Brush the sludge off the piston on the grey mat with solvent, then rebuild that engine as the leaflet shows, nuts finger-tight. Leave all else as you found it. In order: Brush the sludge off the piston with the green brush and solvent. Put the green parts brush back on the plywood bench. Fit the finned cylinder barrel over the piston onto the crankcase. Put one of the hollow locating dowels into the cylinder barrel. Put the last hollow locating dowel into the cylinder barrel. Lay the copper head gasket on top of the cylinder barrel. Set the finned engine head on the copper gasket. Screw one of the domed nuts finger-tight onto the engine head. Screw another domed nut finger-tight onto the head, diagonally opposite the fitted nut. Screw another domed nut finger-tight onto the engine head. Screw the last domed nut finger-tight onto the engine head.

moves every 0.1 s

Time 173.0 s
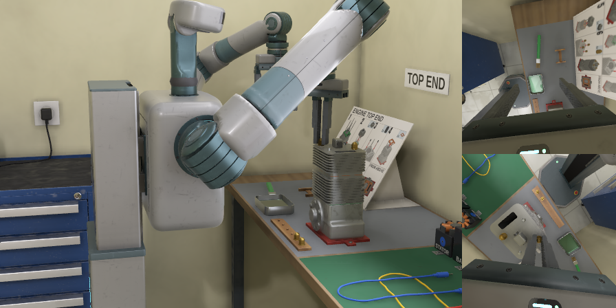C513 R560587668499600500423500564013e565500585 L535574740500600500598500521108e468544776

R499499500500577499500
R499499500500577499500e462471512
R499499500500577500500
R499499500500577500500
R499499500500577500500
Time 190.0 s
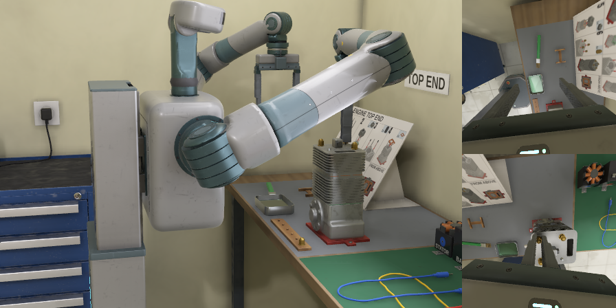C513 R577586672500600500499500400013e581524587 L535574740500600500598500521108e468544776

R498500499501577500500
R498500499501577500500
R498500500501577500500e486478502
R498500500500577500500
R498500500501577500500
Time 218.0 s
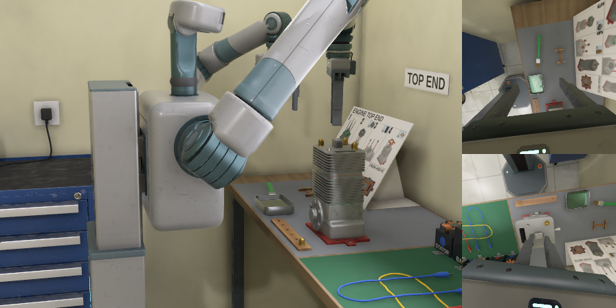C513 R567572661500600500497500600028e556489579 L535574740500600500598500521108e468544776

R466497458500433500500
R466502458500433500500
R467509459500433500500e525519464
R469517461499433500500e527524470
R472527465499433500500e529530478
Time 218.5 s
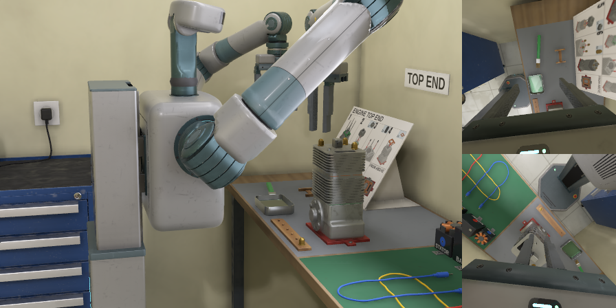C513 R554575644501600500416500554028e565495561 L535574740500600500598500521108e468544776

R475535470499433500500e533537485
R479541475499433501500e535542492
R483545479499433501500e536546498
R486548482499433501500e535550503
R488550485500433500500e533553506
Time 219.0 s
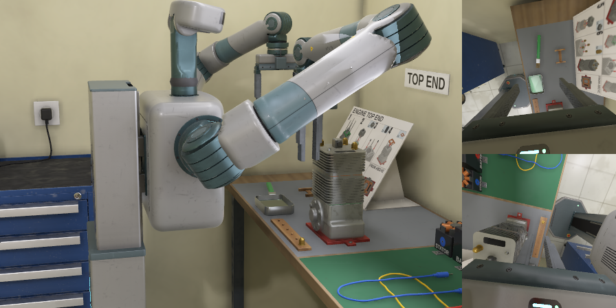C513 R547593635500600500407500462028e579511558 L535574740500600500598500521108e468544776

R490551488500433500500e531555508
R492552491500433500500e529556509
R493552492500433500500e525556511
R495552494500432500500e522556510
R495554494500437500500e519556509
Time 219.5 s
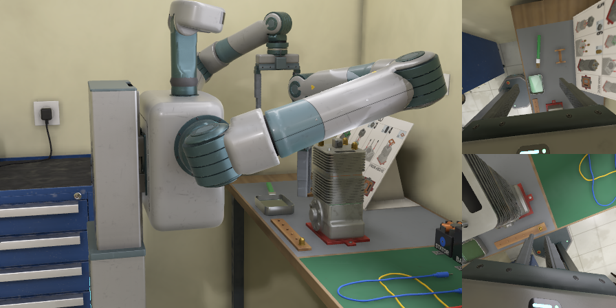C513 R544615632500600500478500402028e590534561 L535574740500600500598500521108e468544776

R496558495500445500500e516555509
R497557496500460500500
R498552498500477500500
R498539498
R499523498
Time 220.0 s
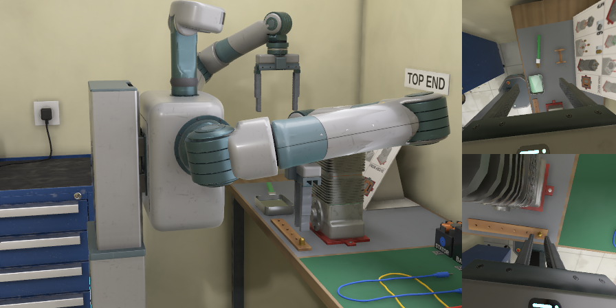C513 R544636631500600500522500403028e595553565 L535574740500600500598500521108e468544776

hold
R499502499
hold
hold
hold
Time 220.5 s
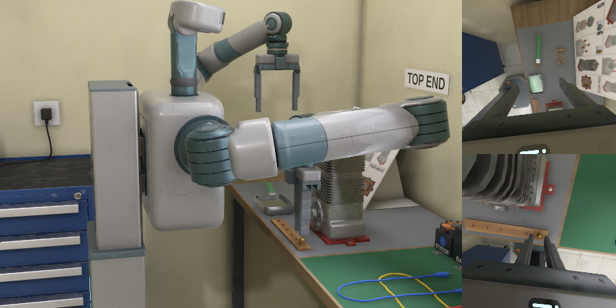C513 R544637631500600500522500402028e595555565 L535574740500600500598500521108e468544776

R500508499
R500515498
R500520498
R500517499
R500511499
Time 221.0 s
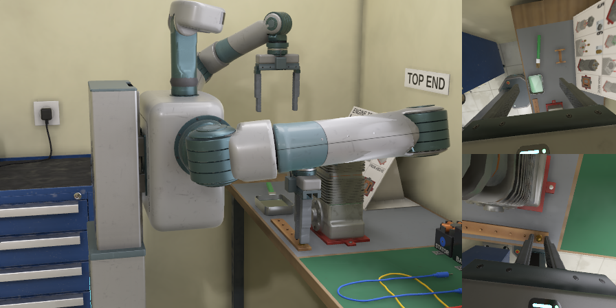C513 R544643631500600500522500402028e596560565 L535574740500600500598500521108e468544776

hold
hold
hold
R499499499500500500472
hold
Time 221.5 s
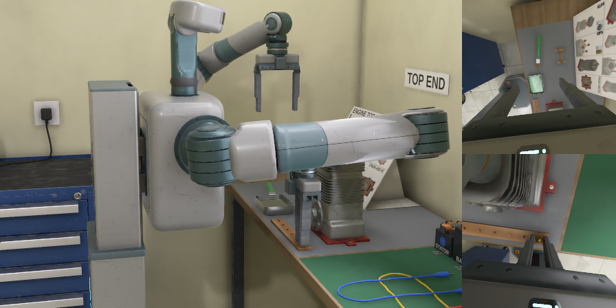C513 R544644631500600500522500402013e596561565 L535574740500600500598500521108e468544776

hold
hold
R499497499
R499484499500497499500
R499467499500493499500
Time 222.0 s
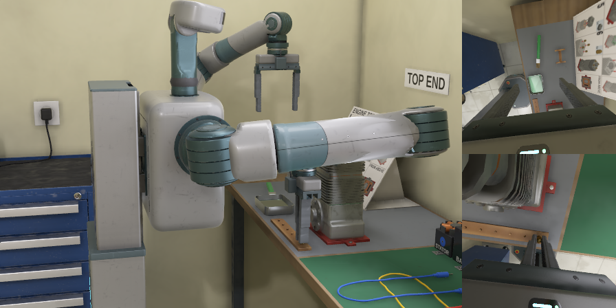C513 R544642631500600500523500403013e596560566 L535574740500600500598500521108e468544776

R500446500500485499500e495458493
R500430500500477500500e492450489
R502419501500471500500e489448488
R503415503500469500500e488452488
R505415505500468500500e488458491
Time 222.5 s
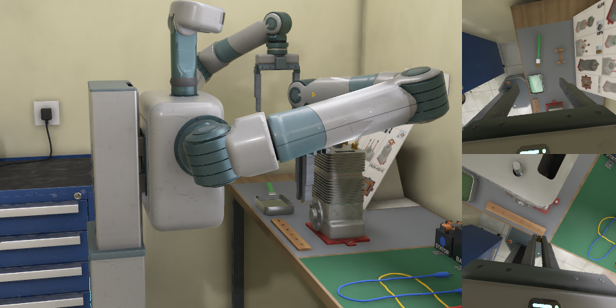C513 R545616632501600500551500414013e592541562 L535574740500600500598500521108e468544776

R507415508500468500500e488463495
R512418514499467500500e489469503
R519424522499468500500e490477512
R530444535499468500500e495492524
R539467545500470500500e499505533
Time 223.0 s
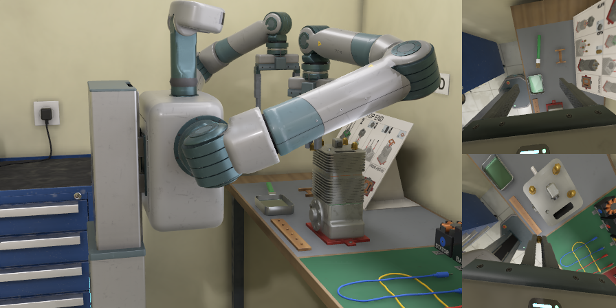C513 R552583641500600500586500449013e588529564 L535574740500600500598500521108e468544776

R540490544500474500500
R534503537500480499500
R522506522501487499500
R511505510
R503502502501498499500
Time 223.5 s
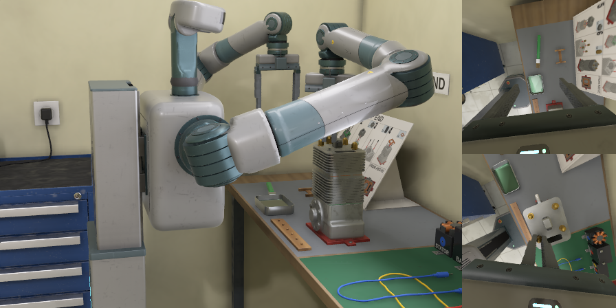C513 R563582653499600500595500470013e589534574 L535574740500600500598500521108e468544776

hold
hold
hold
hold
R500502499
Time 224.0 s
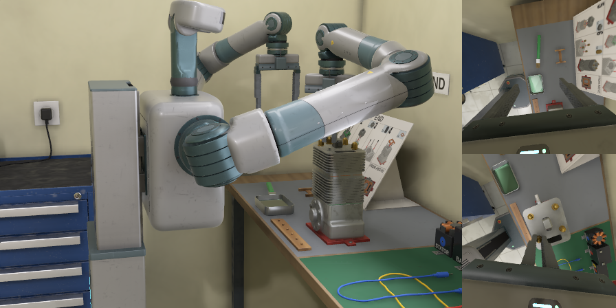C513 R563583653500600500595500470013e589534574 L535574740500600500598500521108e468544776

R500505498
R500506498
R500506498
R499505499
R499505499500504500500
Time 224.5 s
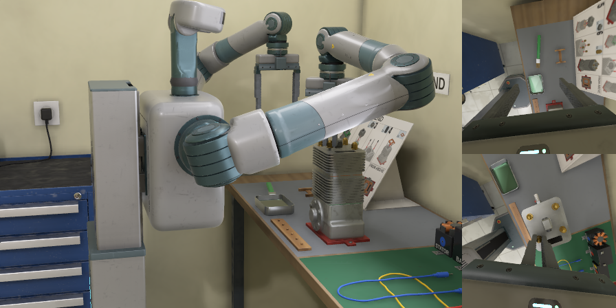C513 R563585653500600500595500470013e589535574 L535574740500600500598500521108e468544776

R499503499500524500500
R499503499500547500500e495486496
R499501499500566500500
R499501499500574500500
R499501499500577501500e490475494
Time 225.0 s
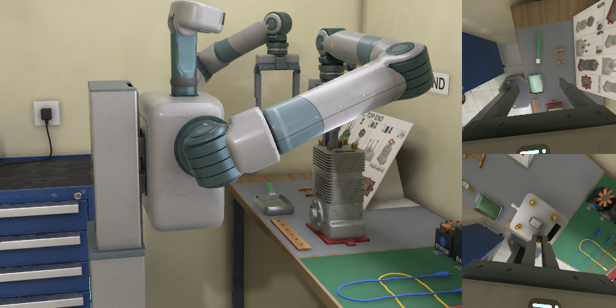C513 R564586653500600500551500414013e587530572 L535574740500600500598500521108e468544776

R498501499501577501500
R498501499501577500500
R498501500500577500500e486472496
R498501500500577500500
R498501500501577500500
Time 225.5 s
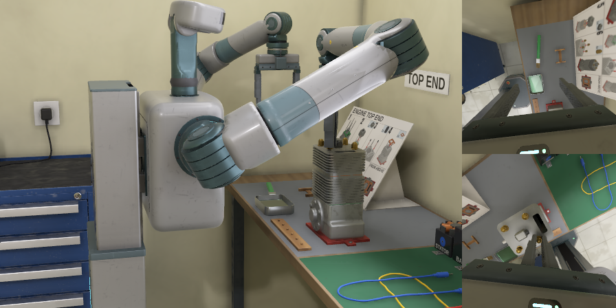C513 R564586652500600499447500415013e582518570 L535574740500600500598500521108e468544776

R498501501501577500500e481470499
R498501501501577500500
R498501501501577500500
R498501501501577500500e475468503
R498501501501577500500
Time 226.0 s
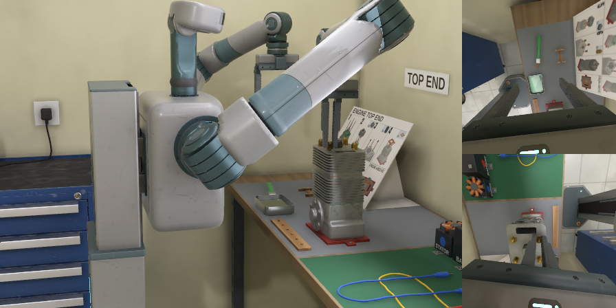C513 R563586652500600500400500496013e573505569 L535574740500600500598500521108e468545776

R499501501501577500500
R499501501500577500500e469468509
R499501501500577500500
R499501501500577500500
R499501501500577499500
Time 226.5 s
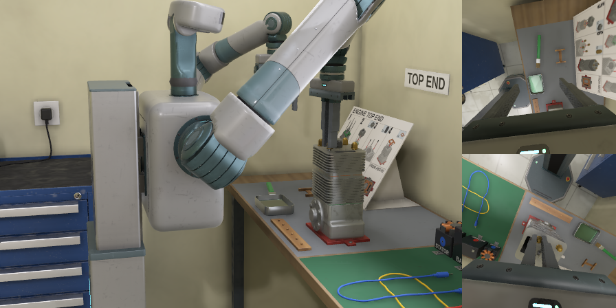C513 R563586652499600500460500592013e560492572 L535574740500600500598500521108e468544776

R499501501500577499500e458471519
R499501501500577499500
R499501501500577499500
R500501501500573500500
R500501500500553500500
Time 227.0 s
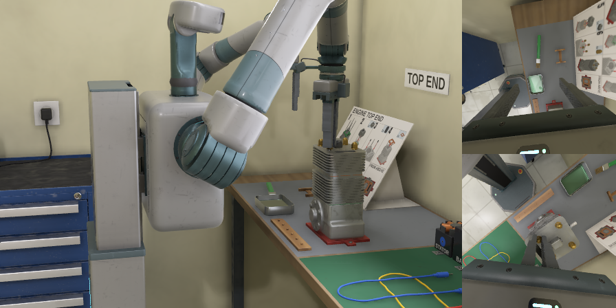C513 R563586653500600500561500579013e543481579 L535574740500600500598500521108e468544776

R500501500500530500500
hold
hold
hold
hold
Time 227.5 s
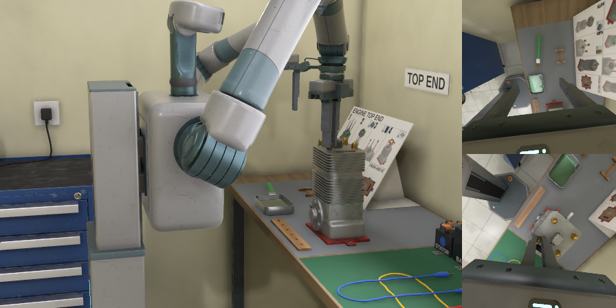C513 R563586653500600500574500568013e539479581 L535574740500600500598500521108e468544776

R499500500500475499510e524511490
R499500500500451499509
R499500499501431500500
R501499498501425500500
R500498498501423500500
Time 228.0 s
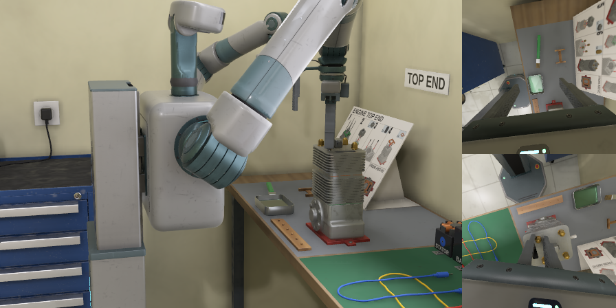C513 R563586653500600500508500600022e552486574 L535574740500600500598500521108e468544776

R499498499500423499500
R499499499500423499500e538533491
R499499499500423500500
R500500499500423500500
R500499498500423500500e531534496
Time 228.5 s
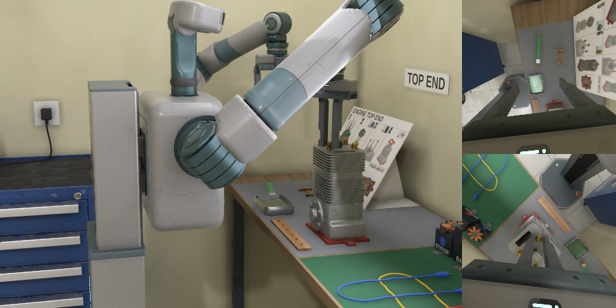C513 R563586653500600500421500561022e568499570 L535574740500600500598500521108e468544776

R500500498500424500500
R499499498500423500500
R498500499500423500500e524534502
R499500499500423500500
R499500499500423500500
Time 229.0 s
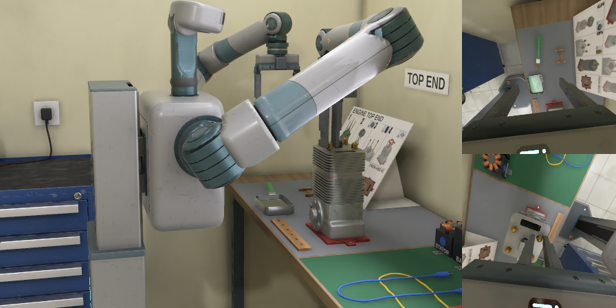C513 R563586653500600500409500458022e579513569 L535574740500600500598500521108e468544776

R499499498500424500500e518531505
R499499498500427500500e512522504
R499499498500431499500
R499500499500432499500e510521505
R499499499500429500500
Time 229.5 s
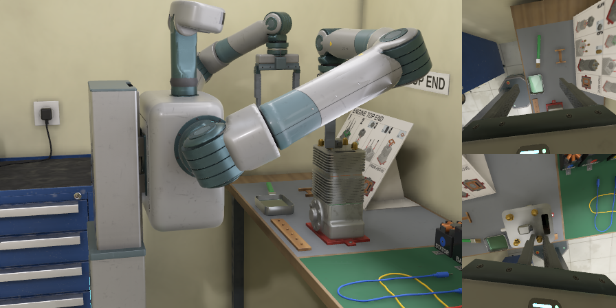C513 R563586653500600500490500401022e584523570 L535574740500600500598500521108e468544776

R499500499500426500500e511527508
R500500499500424500500
R499500498500423499500
R499499498500423499500e509527510
R499499498500438499500
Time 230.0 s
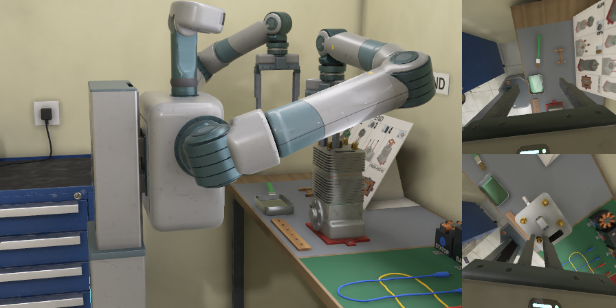C513 R563586653500600500588500452022e589534573 L535574740500600500598500521108e468544776

R499499499500462500500
R499499499500483500500
hold
hold
hold
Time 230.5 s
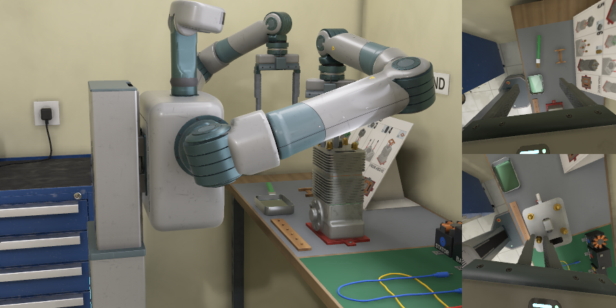C513 R563586653500600500597500474022e590537574 L535574740500600500598500521108e468544776

R499499499500524500478
R499500499500548500500e495484496
R499499498500567500500
R499499499500573500500
R498499499500574500500e490474494
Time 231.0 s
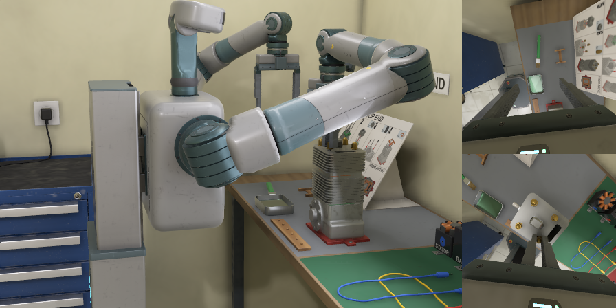C513 R564586653500600500555500417013e588531572 L535574740500600500598500521108e468544776

R498499499500574500500
R498499499500575500500
R498499500500575501500e487473496
R498499500501575500500
R498499500501575500500
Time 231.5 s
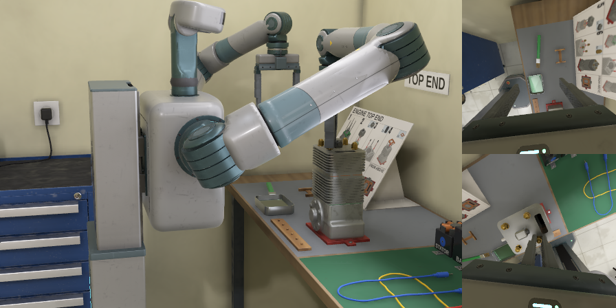C513 R564586652500600499454500411013e583520570 L535574740500600500598500521108e468544776

R498499501501575500500e483471498
R498499501501575500500
R498499501501574500500e479469500
R498499502501574500500
R498499502501574500500e475468503
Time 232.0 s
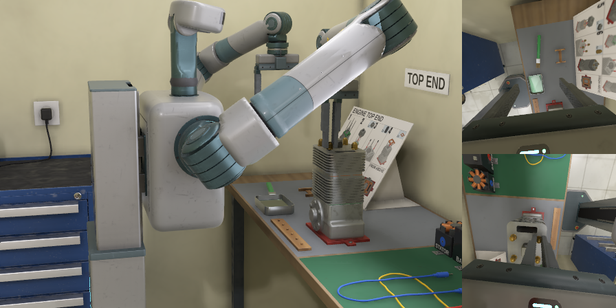C513 R563586652500600499401500486013e575507569 L535574740500600500598500521108e468544776

R499499502501575500500
R499499502501575500500
R499499502501575500500e469469508
R499499502501575499500
R500499502500575499500
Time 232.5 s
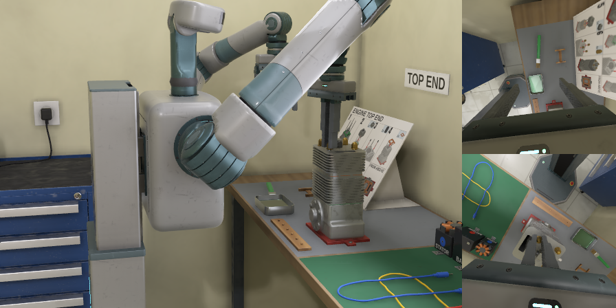C513 R563586652500600500449500586013e563494571 L535574740500600500598500521108e468544776

R500499501500575499500
R500499501500575500500e460472517
R500499501501575499500
R500500501500575499500
R500500500500574499500
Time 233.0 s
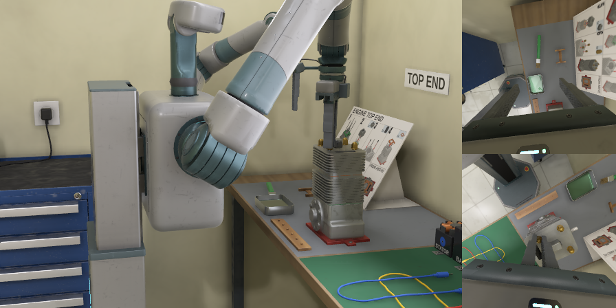C513 R563586653499600500550501586013e546482577 L535574740500600500598500521108e468544776

R500500500500571499500
R500499500500551499500
R500499500500528499500
hold
hold
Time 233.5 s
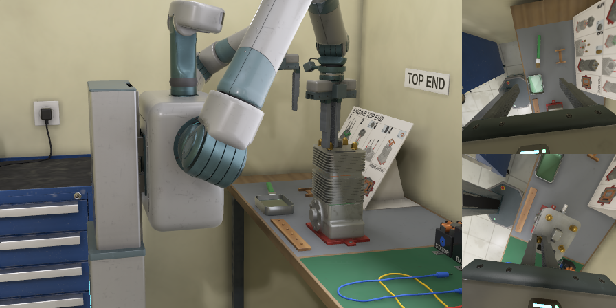C513 R563586653500600500588500547013e535478583 L535574740500600500598500521108e468544776

hold
hold
R499500499500475500510e536515483
R499499499500451500509e555525473
R499499499501431500500
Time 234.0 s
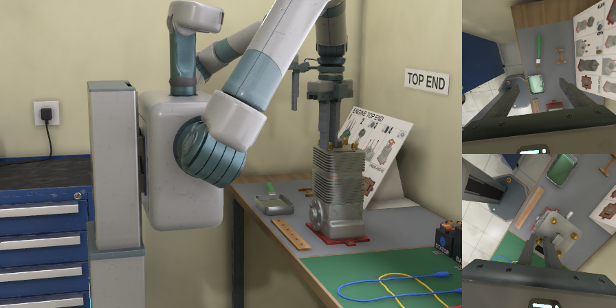C513 R563586653500600499570501571022e542481579 L535574741500600500598500521108e468544776

R502499498501425500500
R500499499501423499500
R499499499500423499500
R498499499500423499500
R499499499500423500500
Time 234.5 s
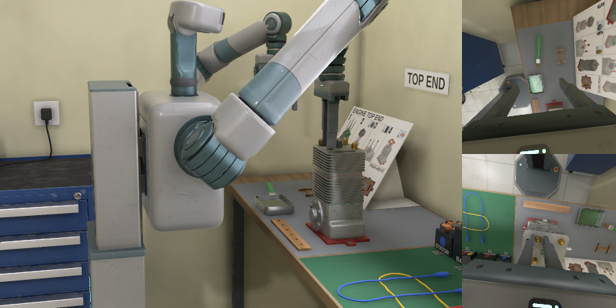C513 R563586653501600500469500595022e562493571 L535574740500600500598500521108e468544776

R500500498500423500500e534534494
R500500498500424500500
R500499498500424500500
R499499499500423500500e526534500
R499499499500423500500
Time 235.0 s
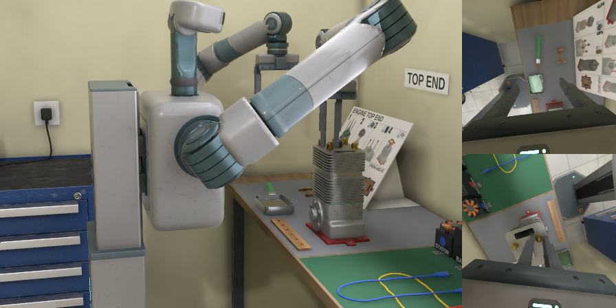C513 R563586653500600500401500516022e575507569 L535574740500600500598500521108e468544776

R499500499500423500500
R499500498500423500500e521533504
R499500498500424500500
R499499498500427500500e513524504
R499499499500431500500e510520505
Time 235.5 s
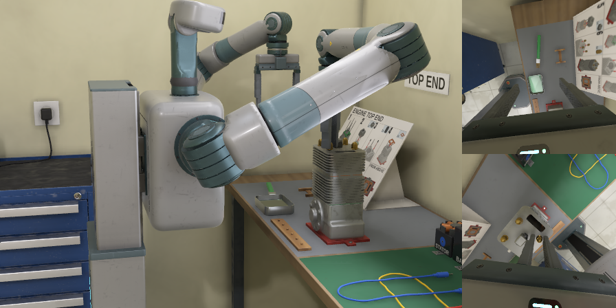C513 R563586653500600500439500421022e583520570 L535574740500600500598500521108e468544776

R499499499500431499500
R499499499500429499500
R499500498500426499500e512528508
R500500498499424500500
R499500499499423500500
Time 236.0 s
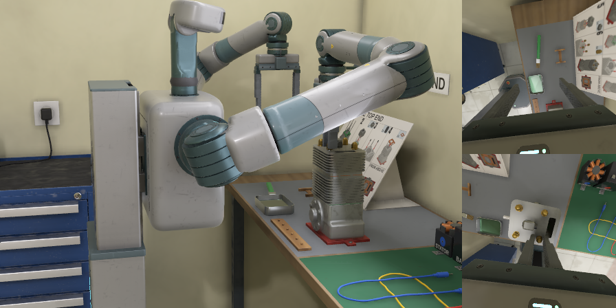C513 R563586653500600500537500407022e587529571 L535574740500600500598500521108e468544776

R499499499500423500500e508526509
R499499499500438500500
R499499498500462499500
R499499498500483499500
hold
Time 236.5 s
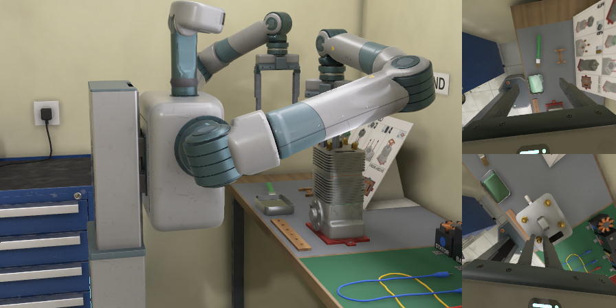C513 R563586653500600500586500449022e589536574 L535574740500600500598500521108e468544776

R499499499500499500500
hold
R499500499500506500478
R499500499500527500500
R499499498500550500500
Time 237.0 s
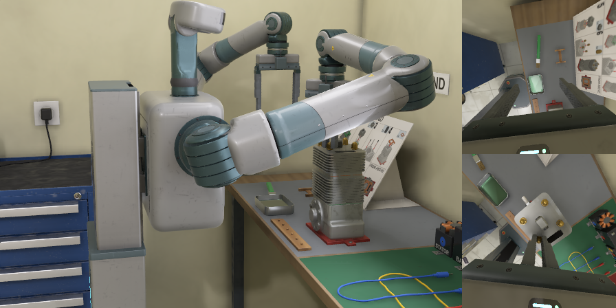C513 R564586653500600500578500438013e589536574 L535574740500600500598500521108e468544776

R498499499500568500500e493478494
R498499499501575500500
R498499499501577500500
R498499500501577500500e488472494
R498499500501577501500
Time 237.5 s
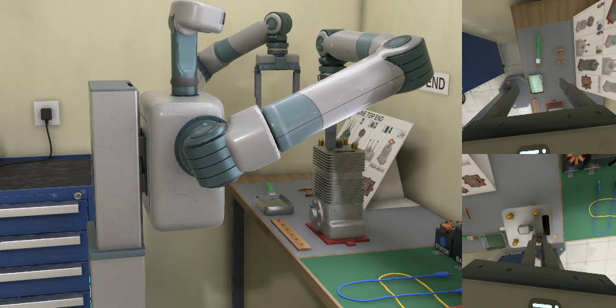C513 R564586653500600499484500401013e586526571 L535574740500600500598500521108e468544776

R498499500501577500500
R498499501501577500500e485471497
R498499501501577500500
R498499501501578500500e481469498
R498499501501578500500
